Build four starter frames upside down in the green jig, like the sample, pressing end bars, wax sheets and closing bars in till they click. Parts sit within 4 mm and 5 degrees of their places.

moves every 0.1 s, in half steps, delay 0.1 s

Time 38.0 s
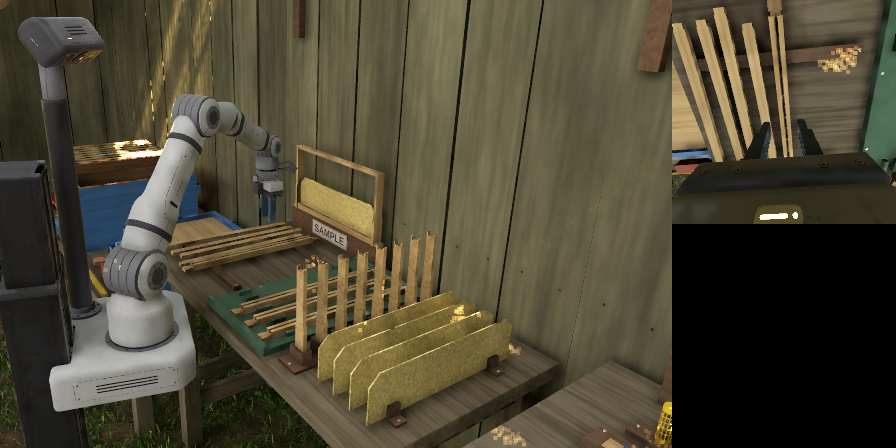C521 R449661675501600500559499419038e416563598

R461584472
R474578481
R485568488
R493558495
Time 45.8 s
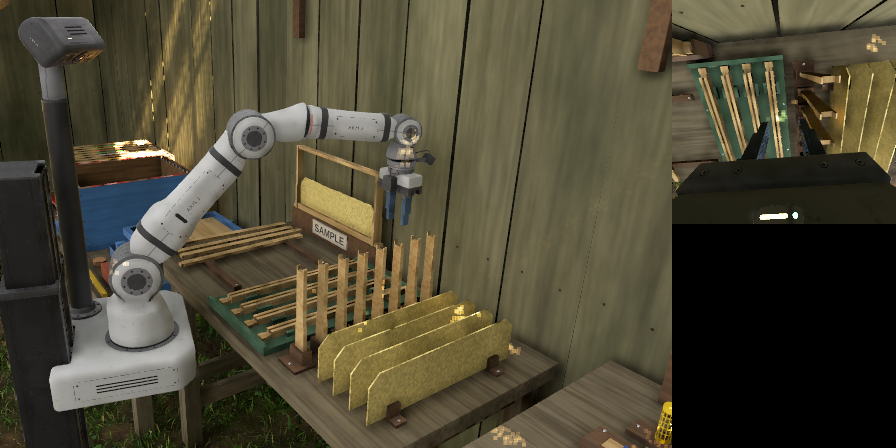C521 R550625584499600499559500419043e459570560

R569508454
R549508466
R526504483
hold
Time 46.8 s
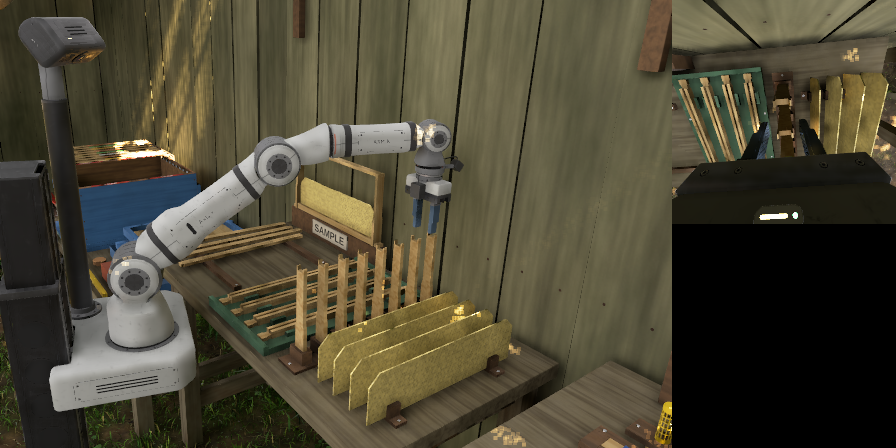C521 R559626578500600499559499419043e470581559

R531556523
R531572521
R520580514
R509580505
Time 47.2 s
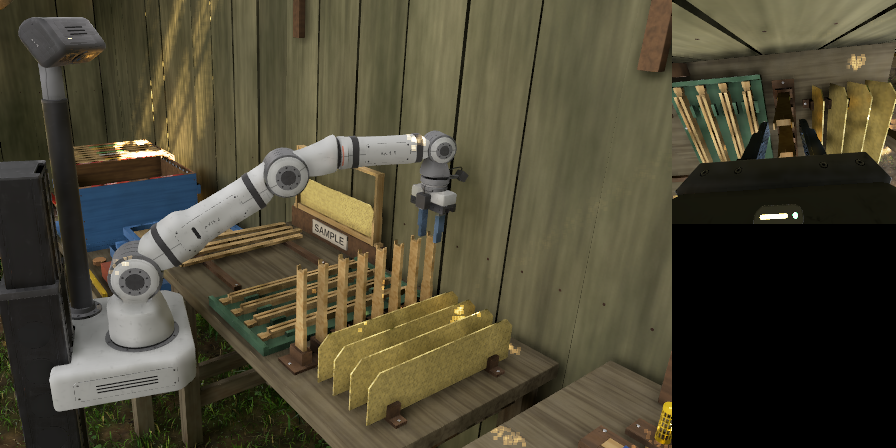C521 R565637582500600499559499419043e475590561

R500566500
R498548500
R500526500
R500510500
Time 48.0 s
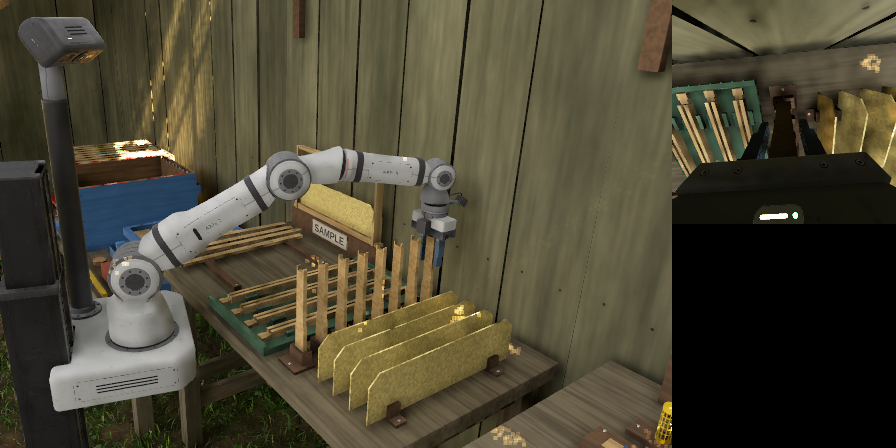C521 R565650583500600499559499419032e475590561

R500498500500500500464
R500500500
hold
hold
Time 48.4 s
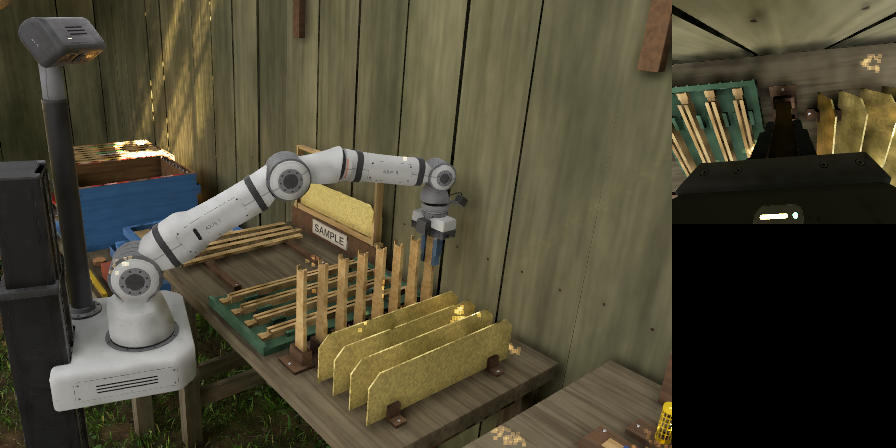C521 R565650583500600499559499419027e475589561

hold
R500476500
R498452500
R496428504
R490424515
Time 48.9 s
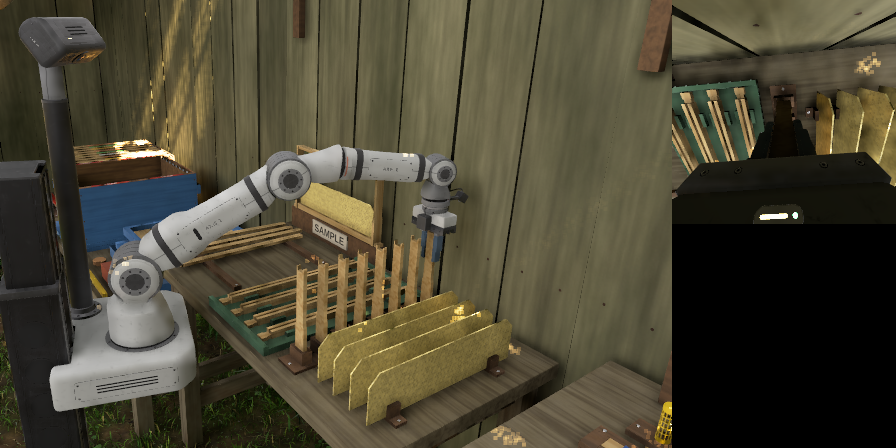C521 R565644583500600499559499419027e475589561

R474442539
R457468563
R443488585
R438496596
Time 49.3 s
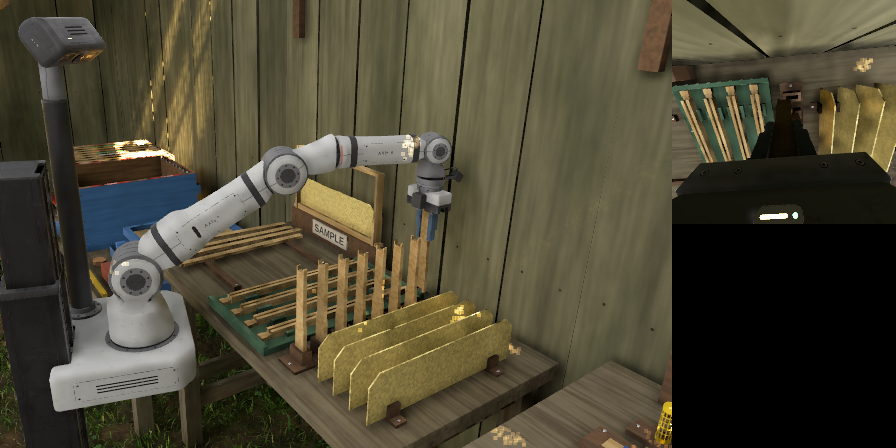C521 R558634594500600499559499419027e470584566

R435500600
R435500598
R435500598
R435500598
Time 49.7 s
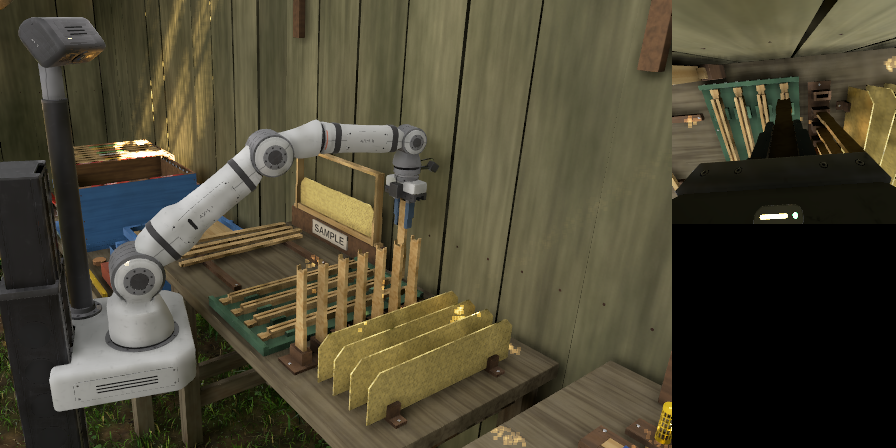C521 R546635611500600499559499419027e461577574

R435500600
R435500600
R435500600
R437500598
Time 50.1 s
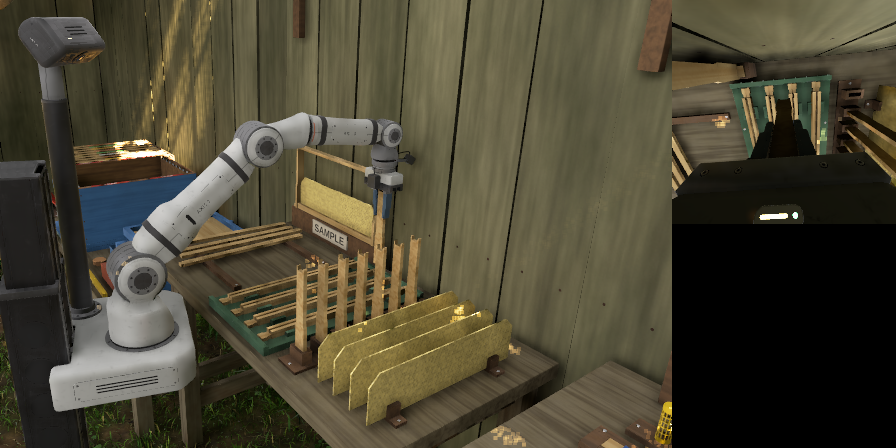C521 R533635631500600499559499419027e454576583

R444506589
R456512577
R480522557
R500528536
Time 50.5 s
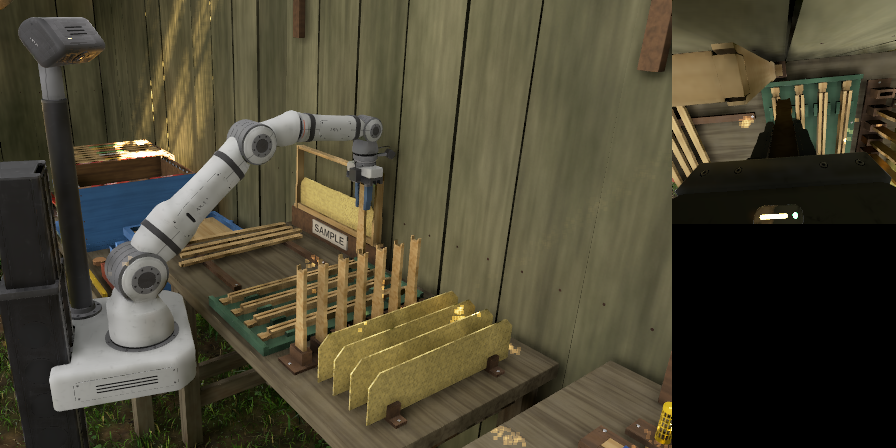C521 R523636648500600499559499419027e452579591

R508524515
hold
hold
R500498500
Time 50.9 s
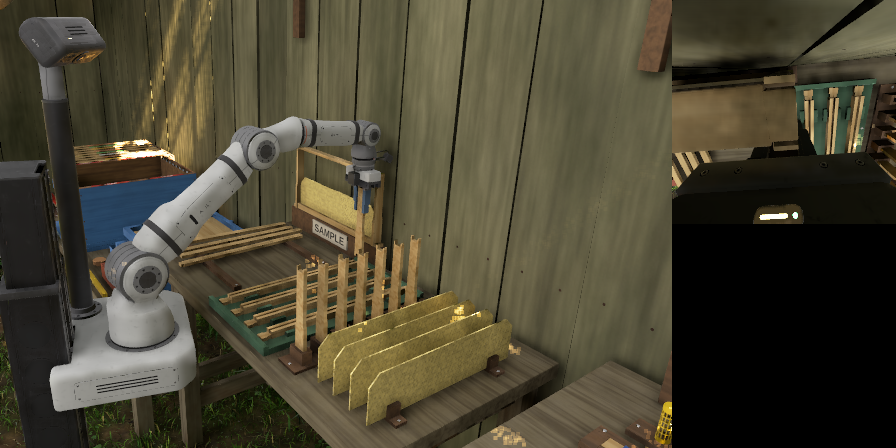C521 R524640651500600499559499419027e453581592

hold
hold
hold
R500506500
R500518500
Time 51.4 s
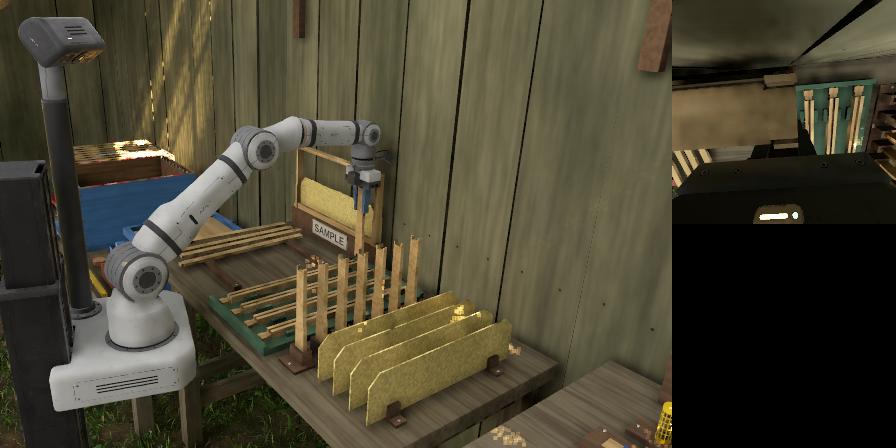C521 R524640652500600499559499419027e453581592

R498524498
R496520496
R493510495
R493506495
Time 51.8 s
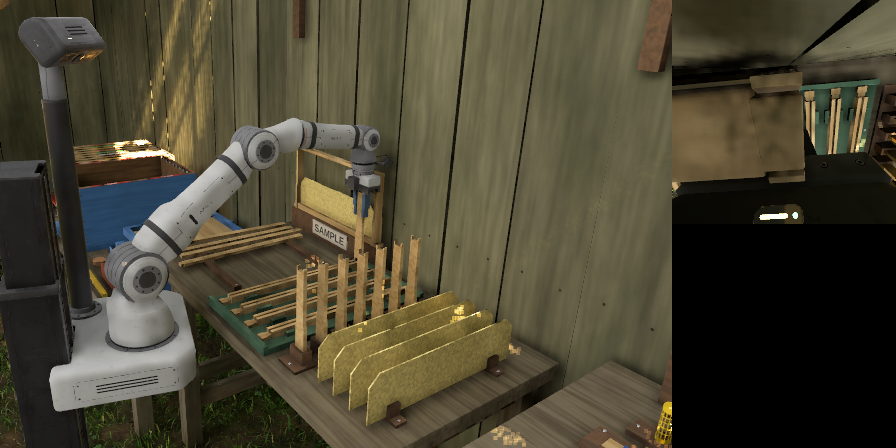C521 R523645651500600499559499419027e452580592

R494506497
R498510498
R500514500
R502516502
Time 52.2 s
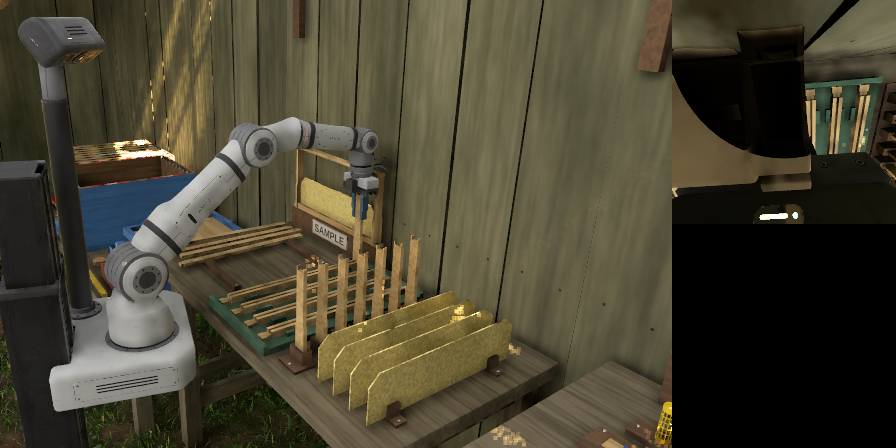C521 R523647651500600499559499419027e452580592

R502514502
R502512502
R502518500
R502524502
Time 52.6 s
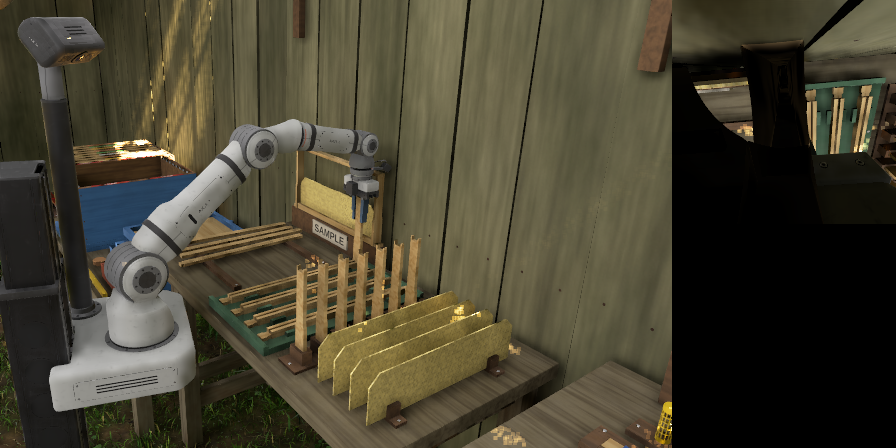C521 R523648651500600499559499419027e453581592

R502528502
R502530502
hold
R502530502
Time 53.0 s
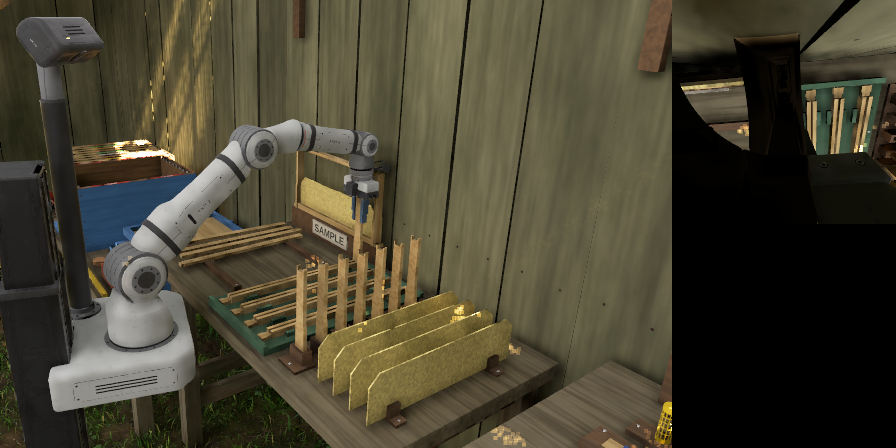C521 R523648651500600499559499419027e453581592

R502532502
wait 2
R502522502500500500516
R502514502
hold
R502512502
hold
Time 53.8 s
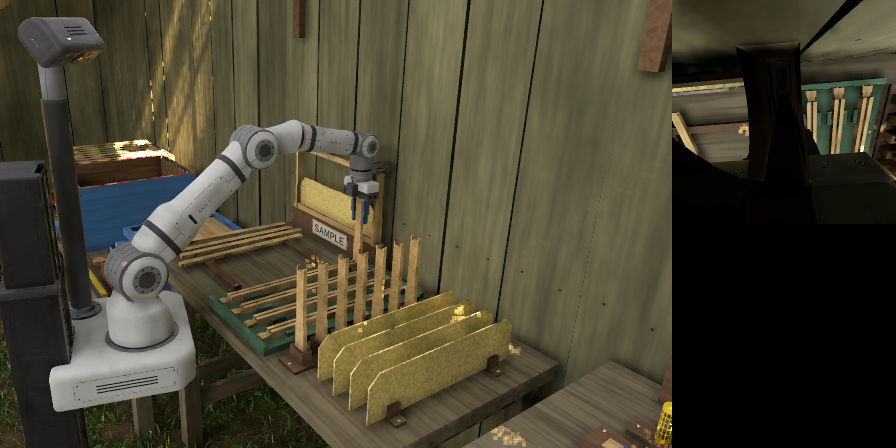C521 R523648651500600499559499419042e452580592

hold
hold
hold
R500484500
R496458498
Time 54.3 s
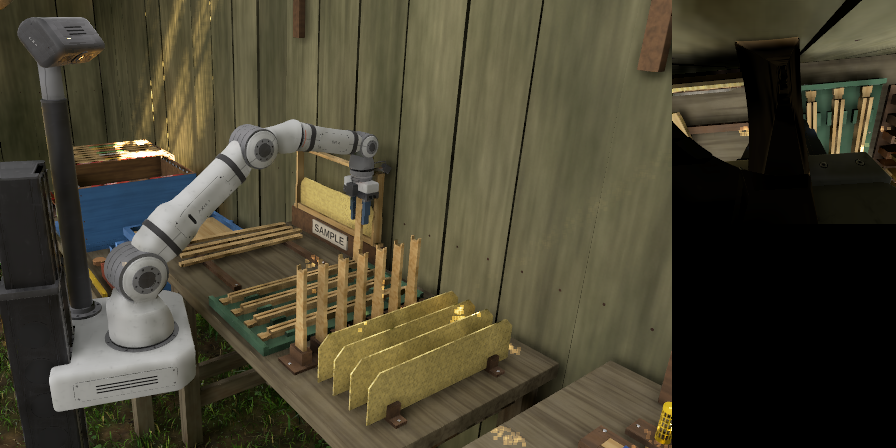C521 R523648651500600499559499419043e452580592

R480426486
R462414470
R462420452
R477440436
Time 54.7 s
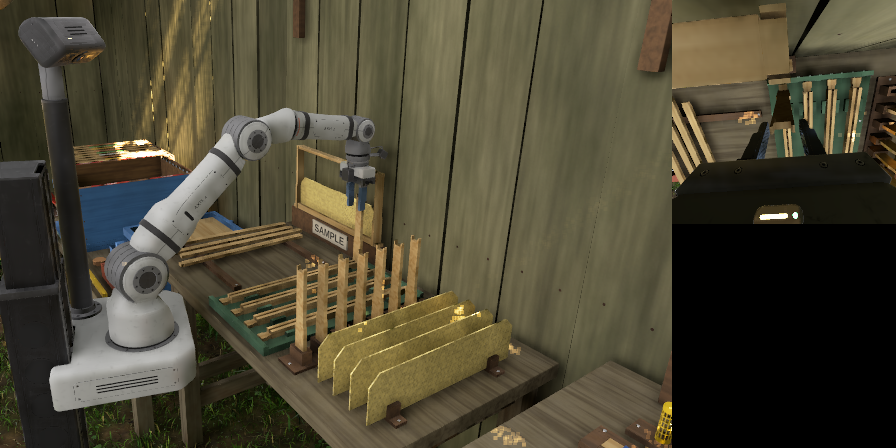C521 R518633646500600499559499419043e446571587

R507466417
R533482404
R551494396
R556496393
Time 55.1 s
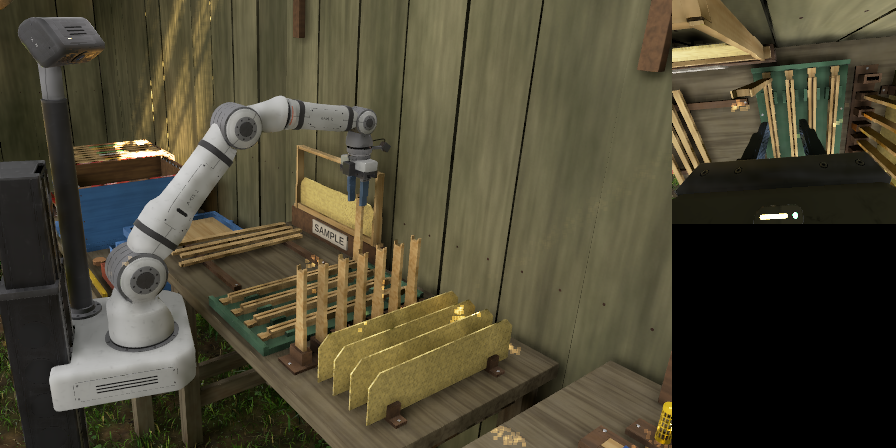C521 R524628625500600500559500419043e445565576

R554496391
R554496391
R554498393
R556496393
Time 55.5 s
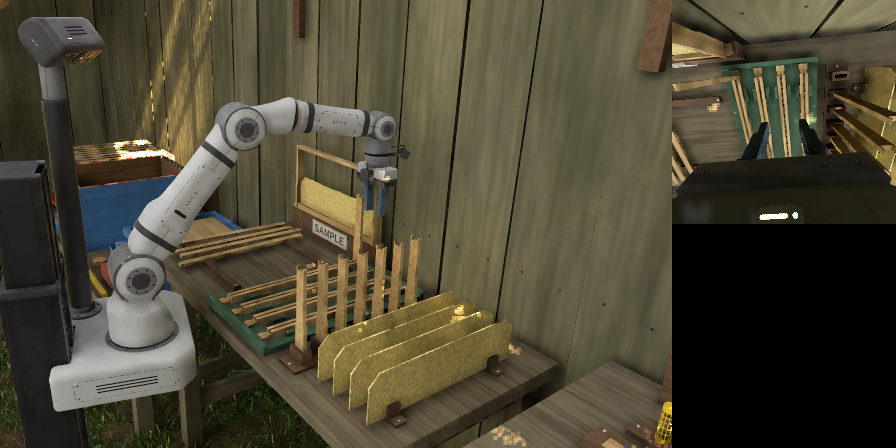C521 R533627606500600500559500419043e449564567

R556496391
R556496391
R553496395
R549496402
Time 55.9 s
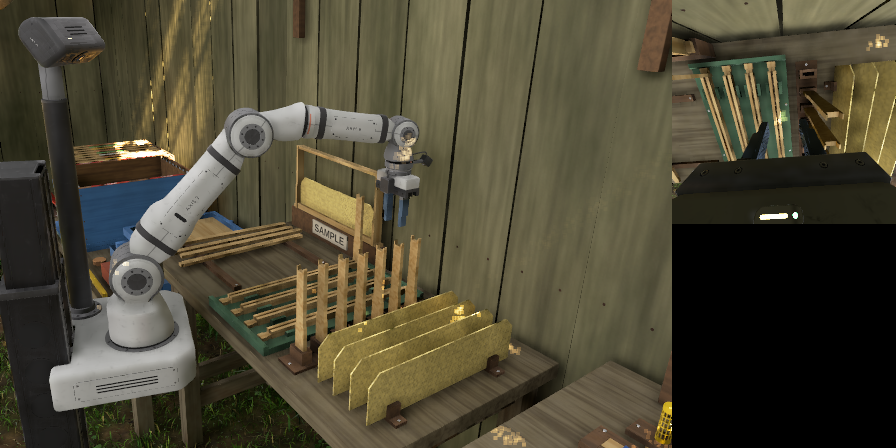C521 R544626585500600500559500419043e455566559

R539498421
R528498445
R515500472
hold
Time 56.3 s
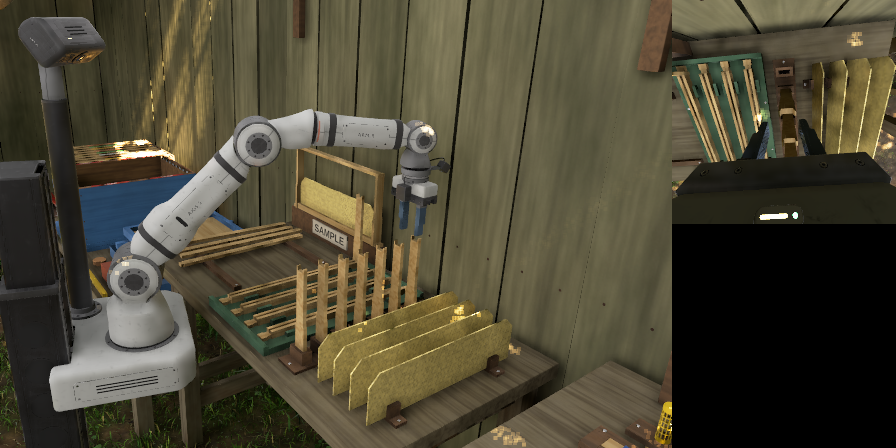C521 R550626572499600500559500419043e460569555

R502498498
hold
hold
hold
R505516506
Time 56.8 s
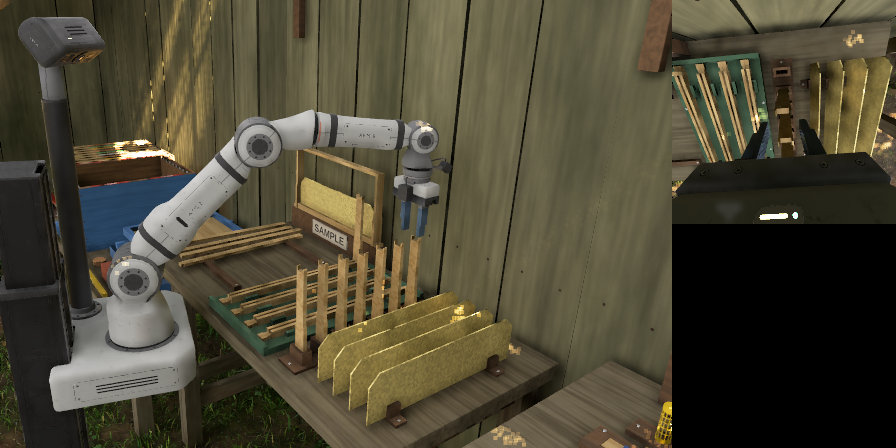C521 R551626572500600499559500419043e460569554

R511536509
R515560510
R515574508
R509580505
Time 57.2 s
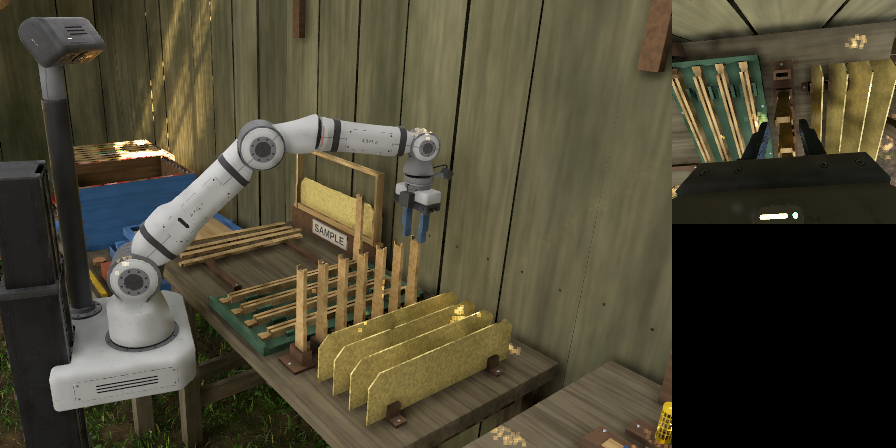C521 R553634574500600499559500419043e463572556

R502578504
R500564500
R498544500
R500524500
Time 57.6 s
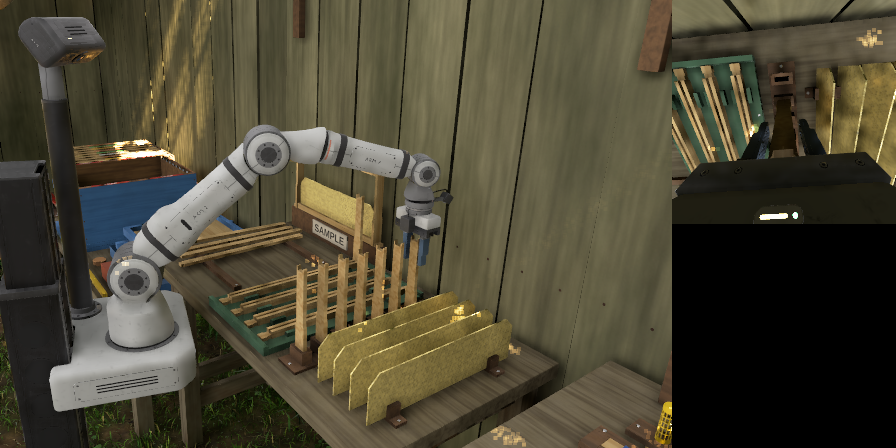C521 R554649574500600499559500419043e464574556

hold
hold
R500498500500500500460
R498498500500500500460
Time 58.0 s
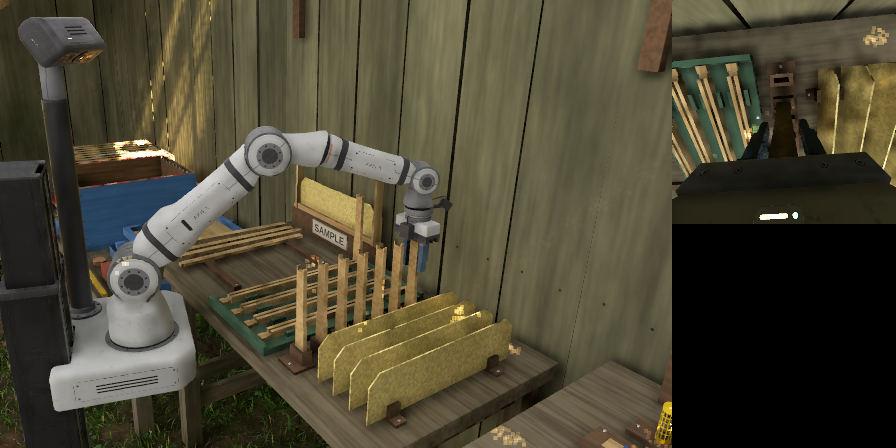C521 R554651574500600499559500419042e465575556

R498500500500500500460
R500500498500500500462
hold
R500500500
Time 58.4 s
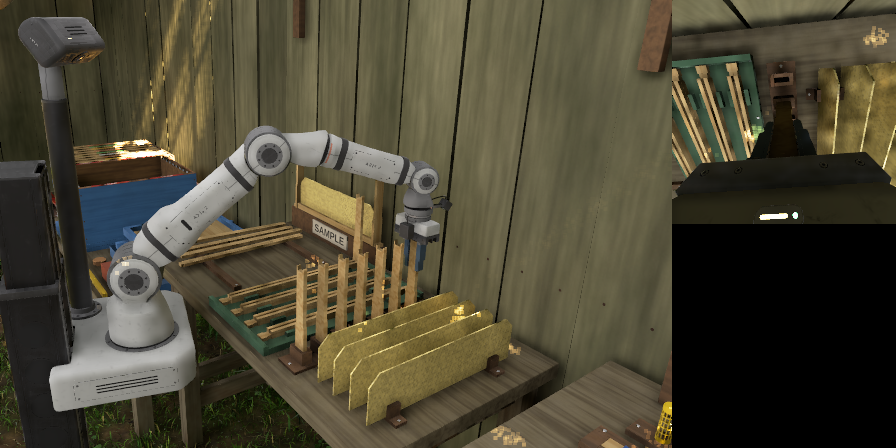C521 R554651574500600499559500419027e465575556

hold
hold
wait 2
R500478500
R500454500
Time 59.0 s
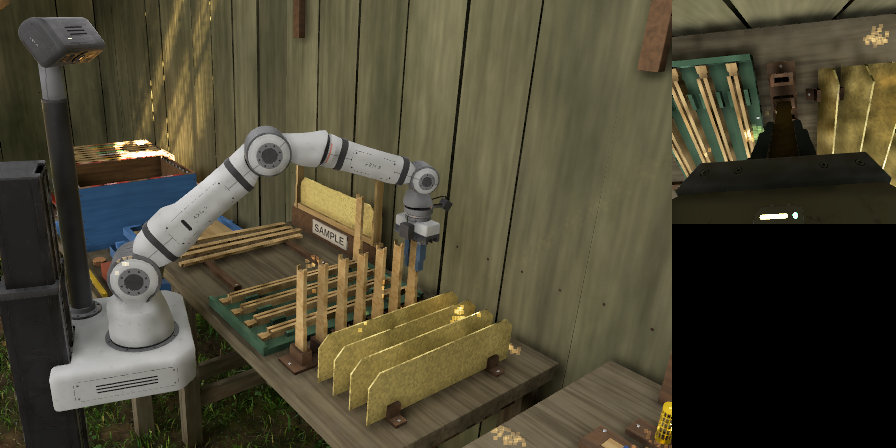C521 R554651574500600499559500419027e464574556

R496430504
R494426515
R486440540
R477466565
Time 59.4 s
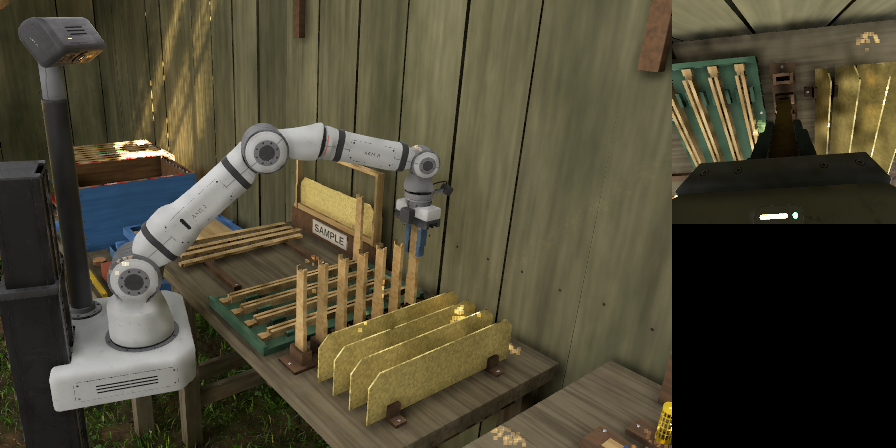C521 R553637576500600499559500419027e462572557

R468488588500500500500
R461496601
R460500607
R460500607
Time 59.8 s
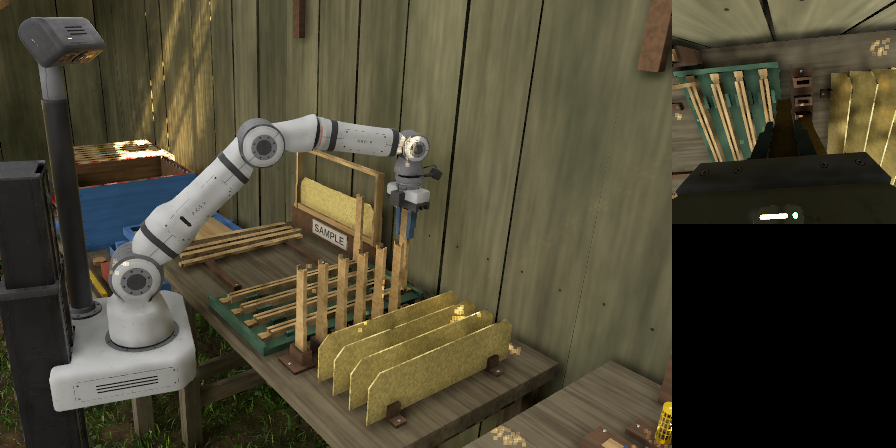C521 R546635594500600499559499419027e458571565

R460500607
R460500607
R460500607
R463502605
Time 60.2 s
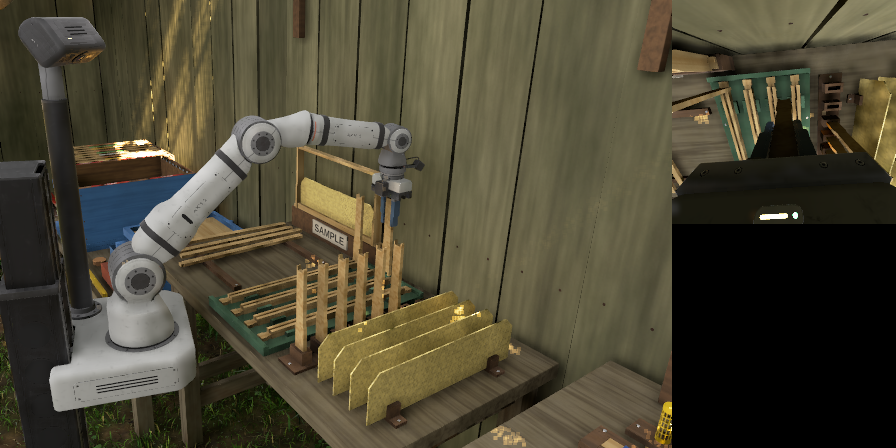C521 R539635615500600499559499419027e456572575

R469508598
R477514585
R493524559
R506528536
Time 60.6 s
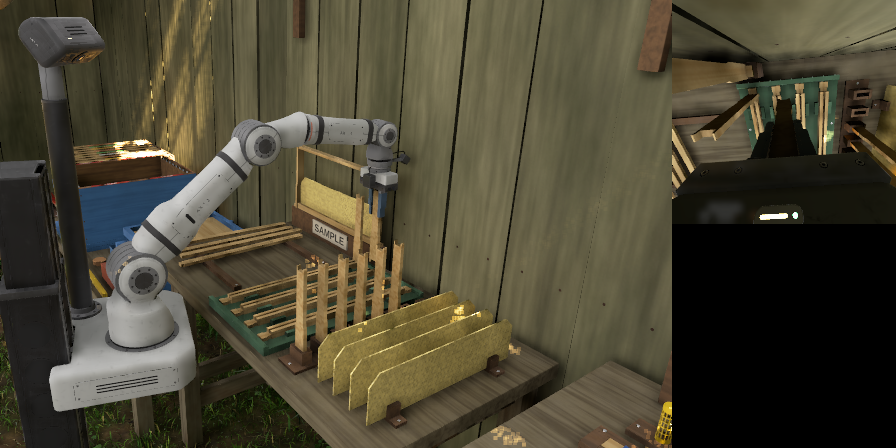C521 R533637634500600499559499419027e456578584

R510520515
R505508506
R500500500
hold
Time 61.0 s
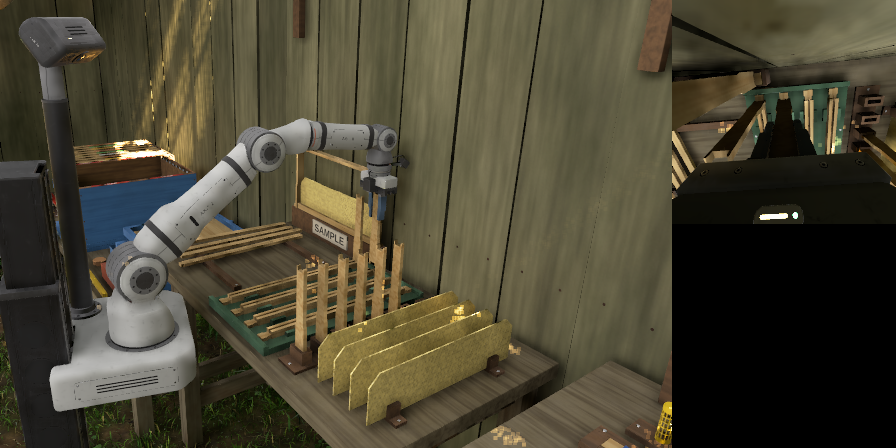C521 R534640637500600499559499419027e457580585

hold
R500500500
R500512500
R498524500
R496524496
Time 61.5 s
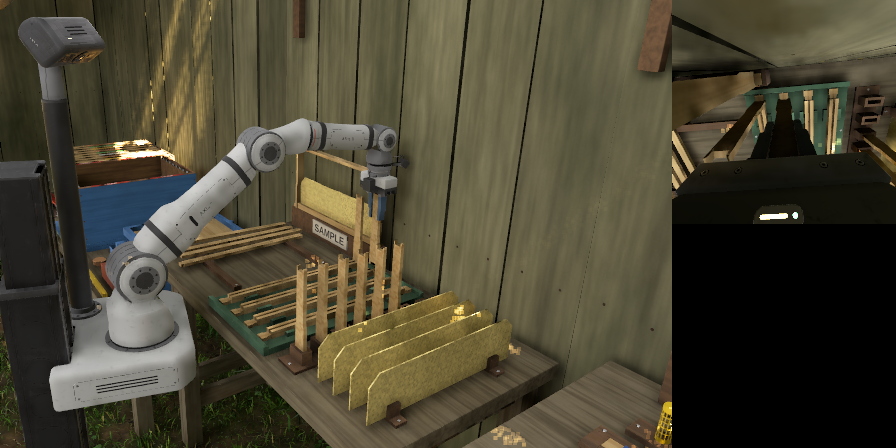C521 R534642637500600499559499419027e457581586

R493514495
R493506493
R493506495
R496508498
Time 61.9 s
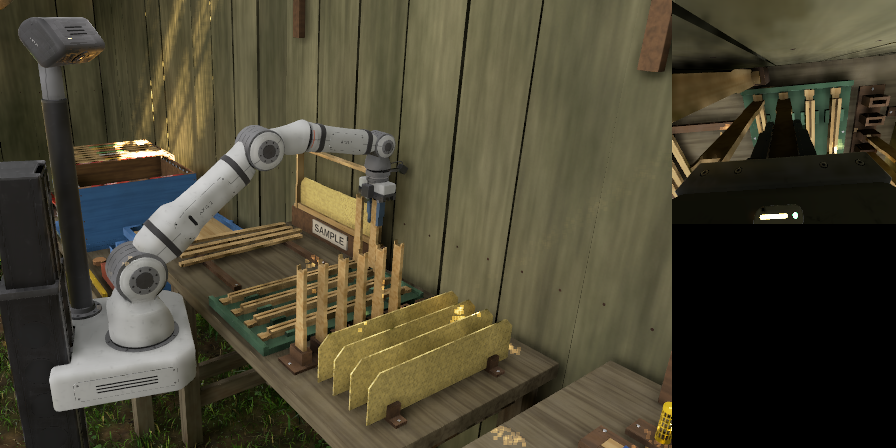C521 R533645636500600499559499419027e456579585

R498512500
R500514502
R502516502
R502514502
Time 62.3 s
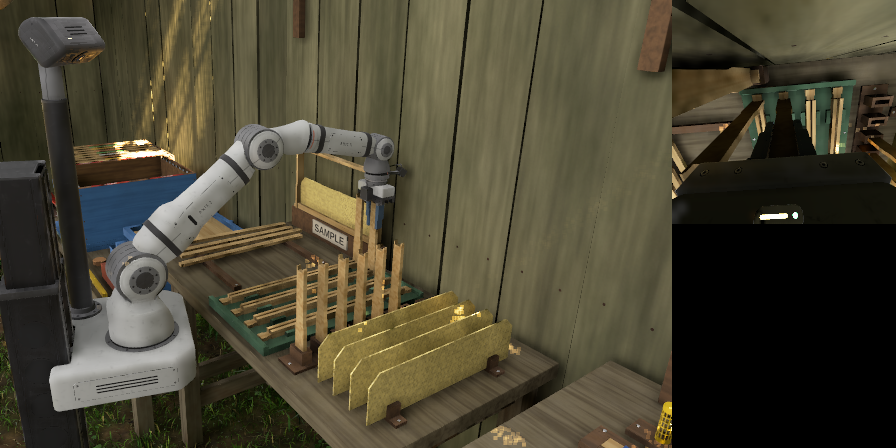C521 R533647636500600499559499419027e457579585

R502516500
R502522500
R502524500
R502528502
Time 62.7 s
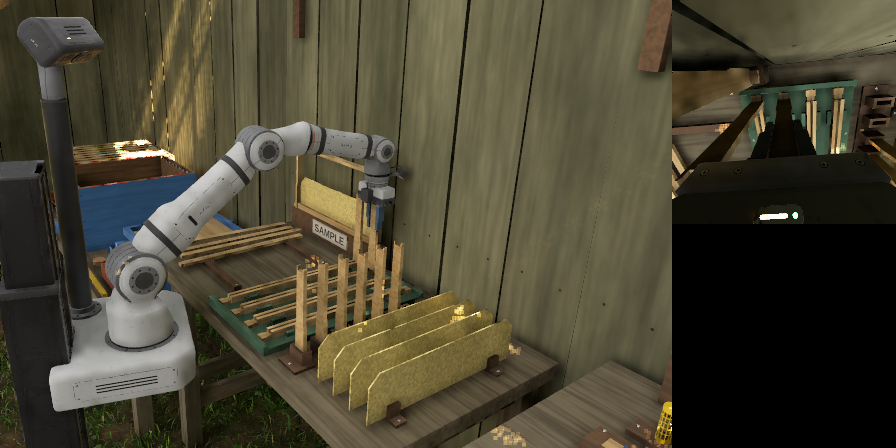C521 R533648636500600499559499419027e457580585

R502530500
R502532502
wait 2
R502524500500500500516
R502516500
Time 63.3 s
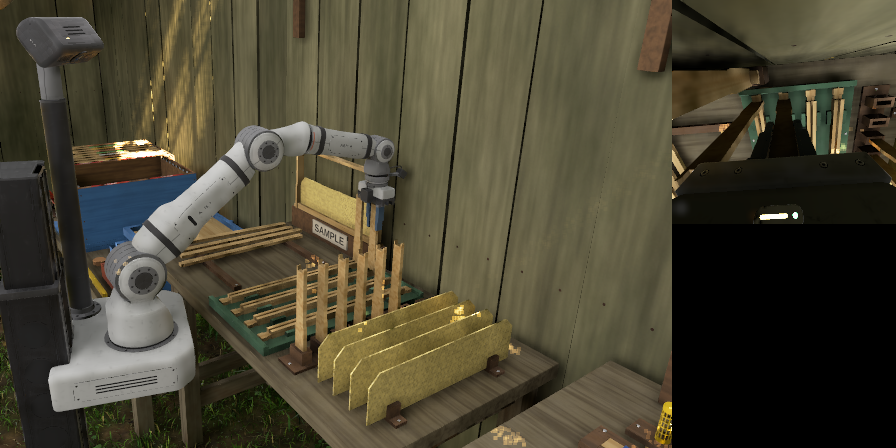C521 R533648636500600499559499419027e457580585

R500514500
hold
hold
hold
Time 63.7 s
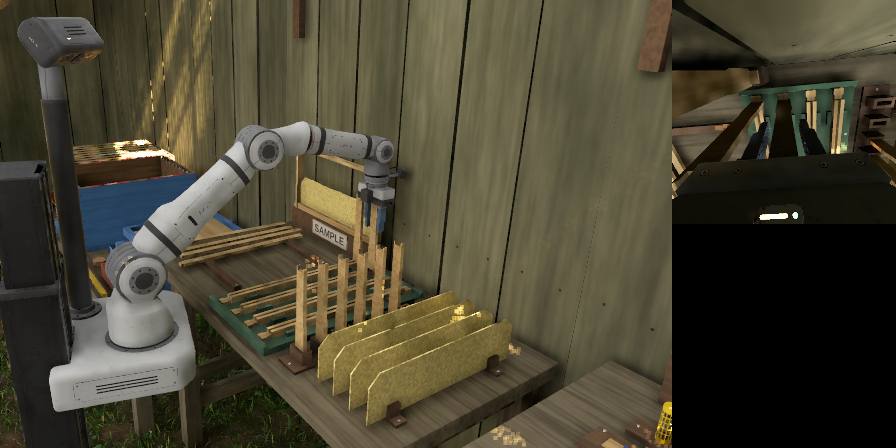C521 R533648636500600500559499419043e457579585

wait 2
R500488500
R498462498
R483430488
R462414470
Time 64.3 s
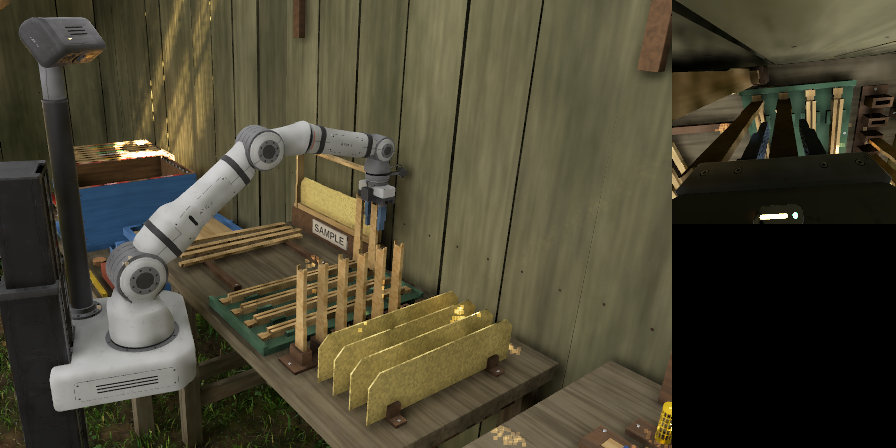C521 R533644636500600499559499419043e455577584

R458418450
R466438433
R490462413
R510480396
